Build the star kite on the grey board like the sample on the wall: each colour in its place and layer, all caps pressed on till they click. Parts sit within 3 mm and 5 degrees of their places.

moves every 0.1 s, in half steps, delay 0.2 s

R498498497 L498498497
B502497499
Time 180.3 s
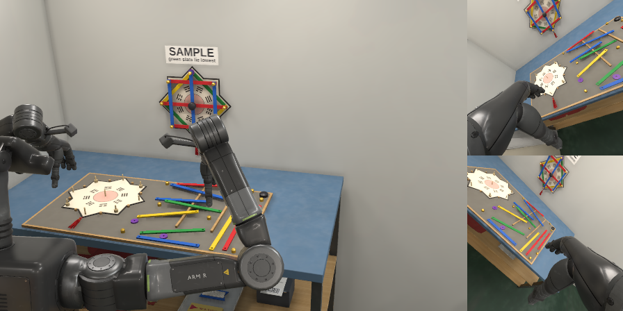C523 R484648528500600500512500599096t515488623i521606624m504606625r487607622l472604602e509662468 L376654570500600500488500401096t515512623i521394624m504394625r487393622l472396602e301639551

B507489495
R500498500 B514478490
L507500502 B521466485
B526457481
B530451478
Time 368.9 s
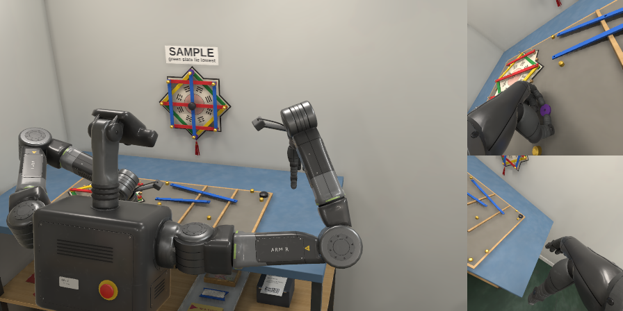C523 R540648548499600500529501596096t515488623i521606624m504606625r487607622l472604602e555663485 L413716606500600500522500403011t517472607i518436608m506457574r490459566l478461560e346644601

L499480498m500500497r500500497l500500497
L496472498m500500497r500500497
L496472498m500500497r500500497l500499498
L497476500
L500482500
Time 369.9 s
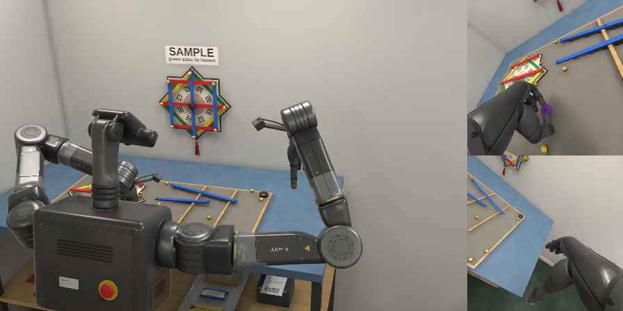C523 R540648548499600500529501596096t515488623i521606624m504606625r487607622l472604602e555663485 L413709606500600500522500403010t518471607i518436608m506456566r490459559l479459553e344641599

L499498498
L499496498
L497482500
L495470504
L491470522
L484478542
L477490569498500501500e467504489
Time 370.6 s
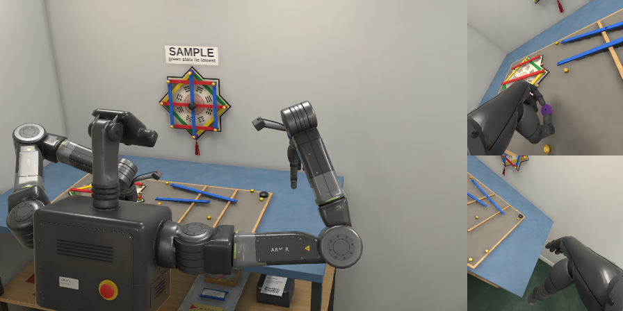C523 R540648548499600500529501596096t515488623i521606624m504606625r487607622l472604602e555663485 L413705607500600500522500402010t518471607i518436608m506456566r490459559l479459553e342639598

L471496589e465508489
L466498602500500503500e470514492
L462498607500500503500e474516495
L463496609e480514497
L463498609500500500500e489514498
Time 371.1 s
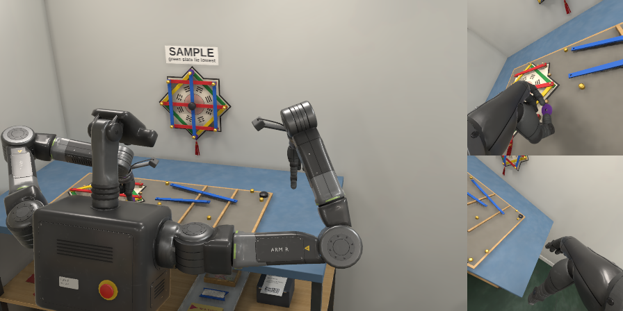C523 R540648548499600500529501596096t515488623i521606624m504606625r487607622l472604602e555663485 L408704624499600499522499403010t518471607i518437608m506456566r490459559l479459553e335641596

L462498610500500503500
L464498610
L465500608
L465498608500500500500
L465498608e532510516
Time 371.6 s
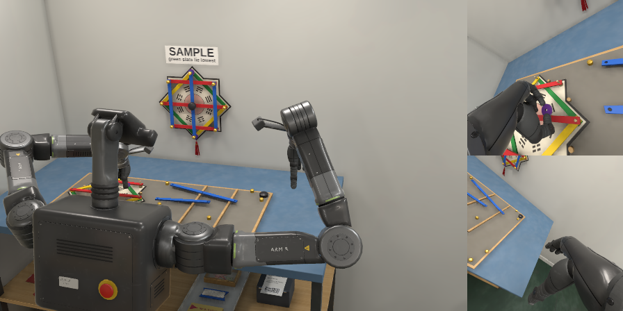C523 R540648548499600500529500596096t515488623i521606624m504606625r487607622l472604602e555662484 L398704652497600497522498403010t518471607i518437608m506456566r490459559l479459553e333645596

L467498604501500502500
L472498587501500502500
L480500567
L488508541
L493514520
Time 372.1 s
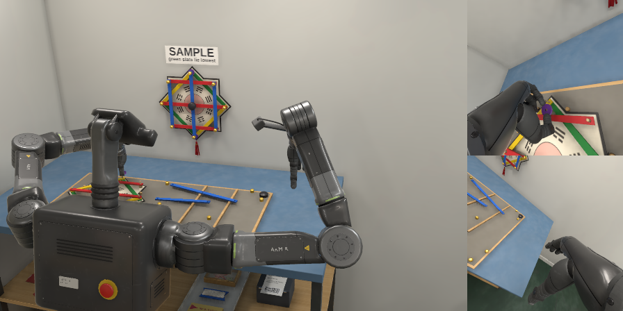C523 R540648548499600500529501596096t515488623i521606624m504606625r487607622l472604602e555662484 L389704680495600495523497403010t518471607i518437608m506456566r490459559l479459553e343649601

L498512507
L500504500
hold
hold
hold
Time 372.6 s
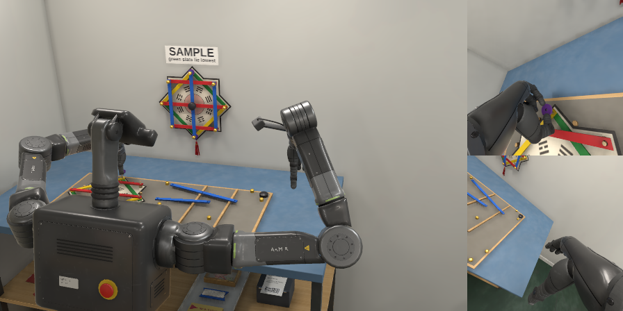C523 R539648548499600500529501596096t515488623i521606624m504606625r487607622l472604602e555662484 L388706685495600496522497403010t518471607i518437608m506456566r490459559l479459553e344651602

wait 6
L496500498500500503500
L493502498498500504500
L495506496
L496506498498500501500
L497508500
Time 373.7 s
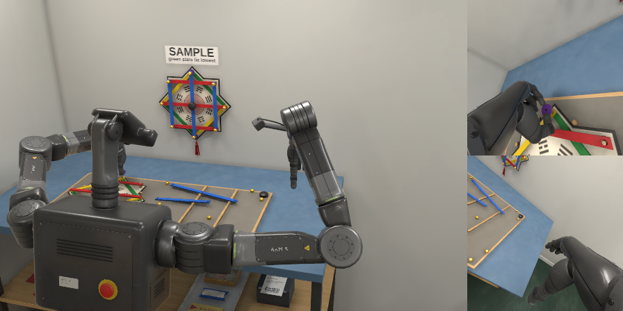C523 R540648548499600500529501596096t515488623i521606624m504606625r487607622l472604602e555662484 L388707684494600496522497403010t518471607i518437608m506456566r490459559l479459553e344651602

L499506498
L499506498
L499506498
hold
hold
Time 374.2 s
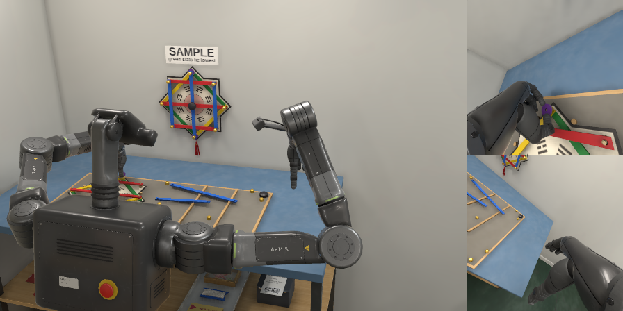C523 R540648548499600500529501596096t515488623i521606624m504606625r487607622l472604602e555662484 L388709684493600495522496403010t518471607i518437608m506456566r490459559l479459553e345652602

L497498500
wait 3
L499502498t499496498i501505498
L499506498t499494497i501507497m500500499r499499499
L499508498m500500498r499499498l500499499
L499508498t500495498i501506498r500500499
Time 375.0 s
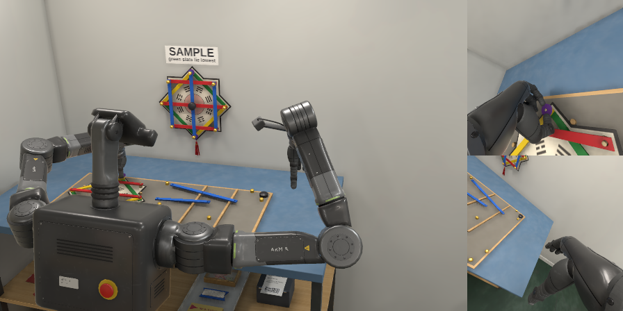C523 R540648548499600500529501596096t515488623i521606624m504606625r487607622l472604602e555662484 L388711684493600495523496403010t518471607i518436608m506456566r490458559l479459553e345653602

Lt500498499i501502499m500500501l501500500
Lt500501500i500499500r501501501l500501501
Lt500502500
Lt500503501i500498500r500500501
Lt500505500i500495500m500500502r500500502l500500501
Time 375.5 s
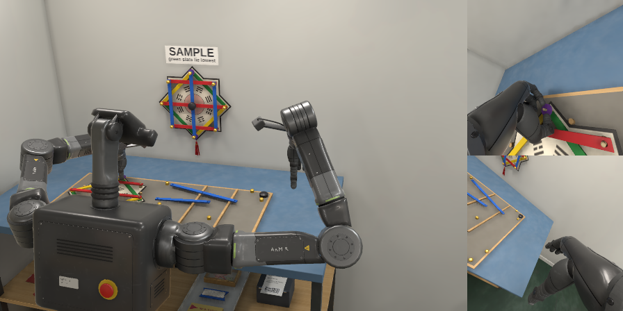C523 R540648548499600500529501596096t515488623i521606624m504606625r487607622l472604602e555662484 L388712684493600495522497403010t518471607i518436608m506456566r490459558l478459553e345653602

Li499494500m500501504r500501504l500500502
Lt499503499i499495499m500501505r500501504
Li499498499m500500505r499501504
Lm500500504l500500502
L499496498r500500502
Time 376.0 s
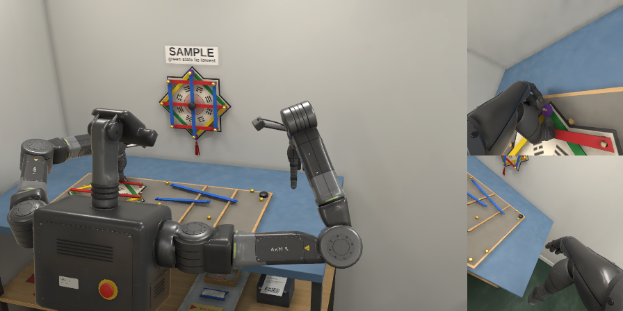C523 R540648548499600500529501596096t515488623i521606624m504606625r487607622l472604602e555662484 L388712684493600495522497403019t517477606i517430608m506457571r491460563l478459555e345653602

L498482497r500500502
L498466497500502500500l500500502
L502460489500506500500e496476495
L509464478500512500500t500502500i500498500
L517478463502520499500l501501502
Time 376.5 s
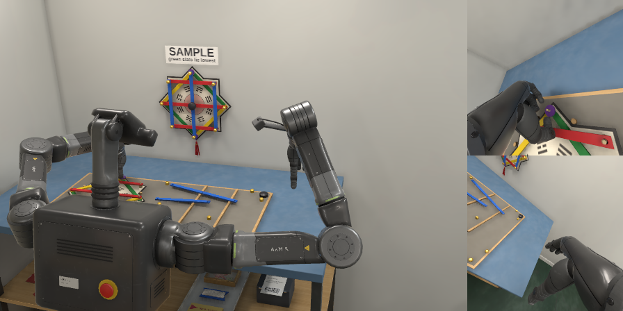C523 R540648548499600500529501596096t515488623i521606624m504606625r487607622l472604602e555662484 L388708684493600495522497402019t517477606i517429607m506457574r490460566l478460558e344652602

L523490451500528497500
L528496440500534497500l501501500
L533496434499538498500l501501500
L534498428499540498500
L536500427500542497500
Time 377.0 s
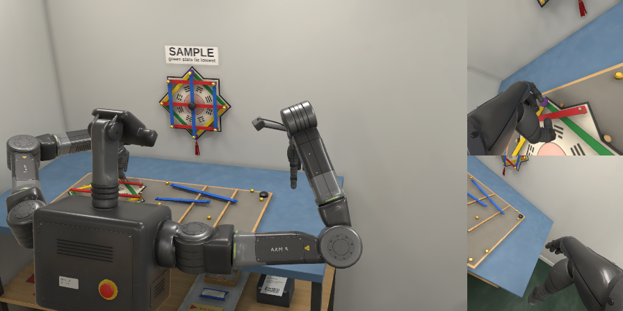C523 R539648548499600500529501596096t515488623i521606624m504606625r487607622l472604602e555662484 L394704673493600497499497400022t517479606i517428607m506457574r490460566l479461559e337649599

L535498430500542497500e468498484
L535498430499542498500e474494485
L534498428499540498500
L536498427499540498500
L534498428499542498500
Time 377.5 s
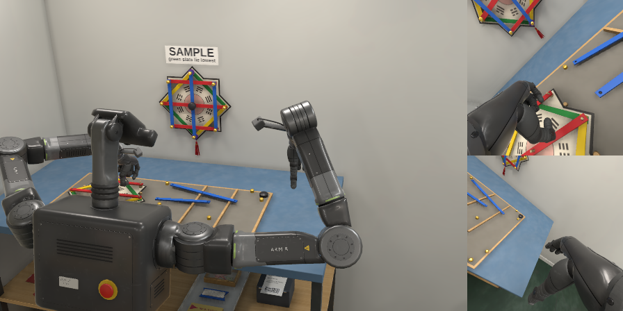C523 R539648548499600500529501596096t515488623i521606624m504606625r487607622l472604602e555662484 L403704655494600500464498407022t517479606i517428607m506457574r490460566l479461560e328648595

L535500430499542498500
L535500430498540497500
L536498427498542497500
L532498429499542498500e492500496
L533498431499540498500e500500500
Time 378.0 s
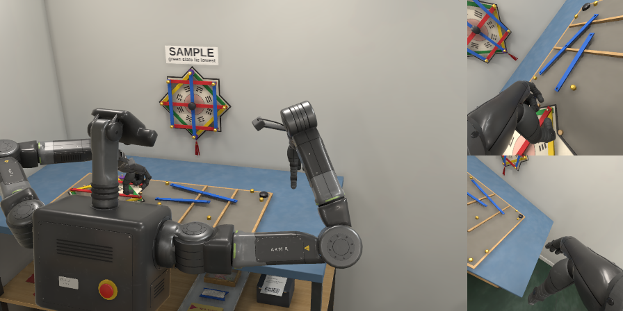C523 R540648548499600500529501596096t515488623i521606624m504606625r487607622l472604602e555662484 L413704635496600502431498428022t517479606i517428607m506457574r490460566l479461560e323650592

L535498430499540498500e504496502
L537498428498542497500
L534498428498542497500
L535498430498540497500
L534498428499540498500
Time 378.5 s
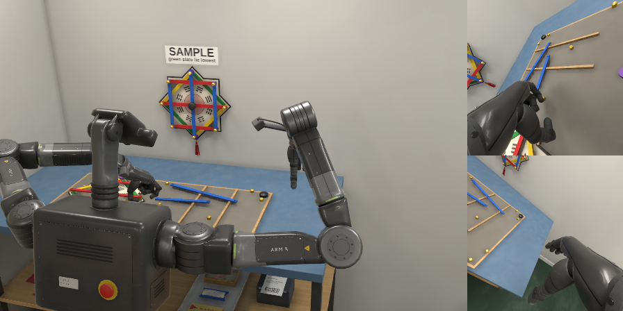C523 R540648548499600500529501596096t515488623i521606624m504606625r487607622l472604602e555662484 L422704620497600502411499454022t517479606i517427607m506457574r490460566l479461560e324649592

L535498430499540498500
L535498430499542498500
L533500431497542500500e532498516
L533498431497540500500
L533498431497540500500
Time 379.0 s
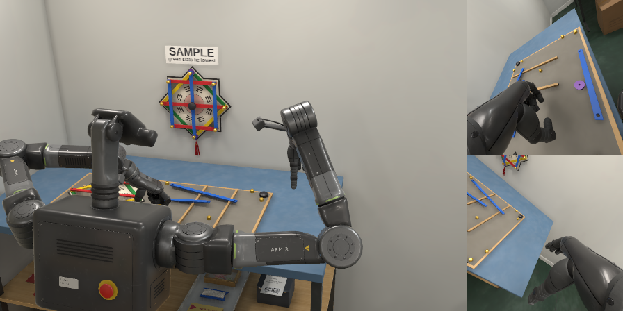C523 R540648548499600500529501596096t515488623i521606624m504606625r487607622l472604602e555662484 L431704602499600502401499489022t517479606i517428607m506457574r490460566l479461560e329651595

L532498432499538498500
L528502437499536498500
L523510451499528498500
L515522467497520500500
L507528480497512500500
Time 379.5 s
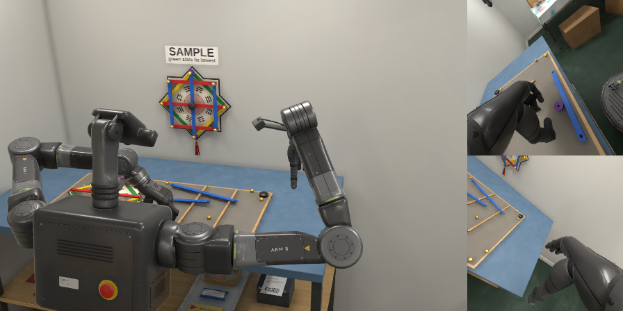C523 R540648548499600500529501596096t515488623i521606624m504606625r487607622l472604602e555662484 L440705584500600501403500524022t517479606i517427607m506457574r490460566l479461560e340652601

L501526492
L498516497
L497506500e504496499
hold
hold
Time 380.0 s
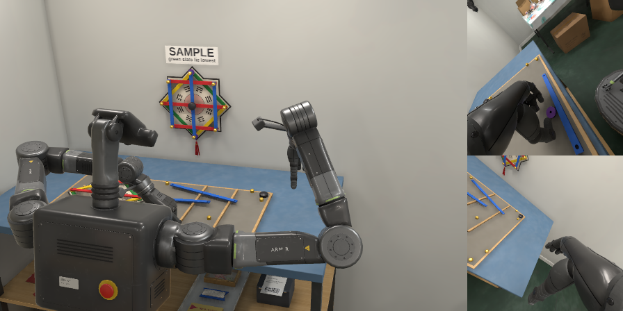C523 R540648548499600500529501596096t515488623i521606624m504606625r487607622l472604602e555662484 L441711582500600500404500529022t517479606i517428607m506457574r490460566l479461560e342655602

hold
hold
L499506498
L499514496
L499520496
L498520497
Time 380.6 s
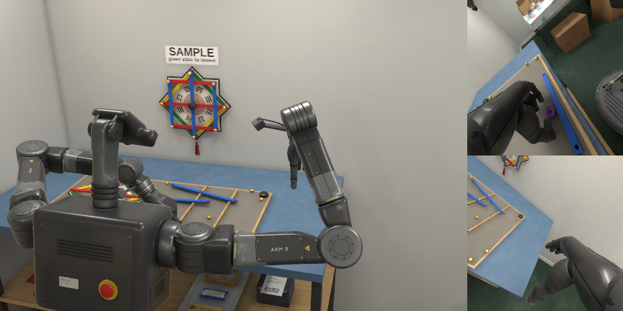C523 R540648548499600500529501596096t515488623i521606624m504606625r487607622l472604602e555662484 L442712582500600500404500529022t517479606i517428607m506457574r490460566l479461560e343655602

L499516498
L499510498
L499504498
hold
hold
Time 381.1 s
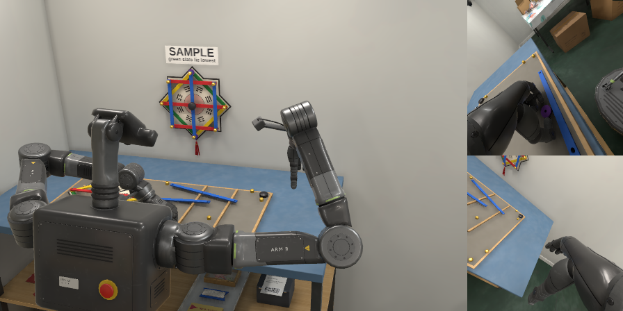C523 R540648548499600500529501596096t515488623i521606624m504606625r487607622l472604602e555662484 L442716581500600500404500529022t517479606i517428607m506457574r490460566l479461560e343657602

Lt500497500i500502500
Lt500495500i500505500
hold
Li501505500
L497498500t501498500i501505500
hold
Lt500498500i500504500
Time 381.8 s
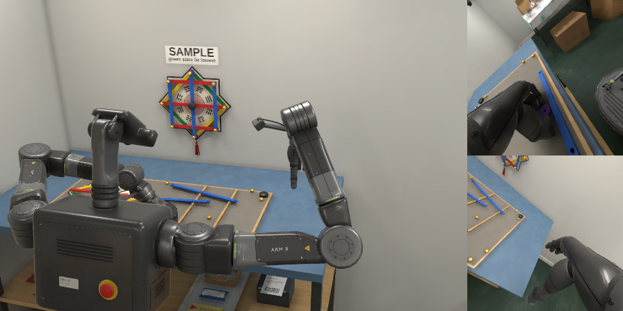C523 R540648548499600500529501596096t515488623i521606624m504606625r487607622l472604602e555662484 L442716581500600500404500529015t517474606i517432607m506457574r490460566l479461560e343657602

Lt500497500i500504500
Lt500501500i500501500
Lt500499499i500502499m500500498r500499498l500499499
Lm500500497r500500497l500500497
L497492500t500496499i500503499m500500497
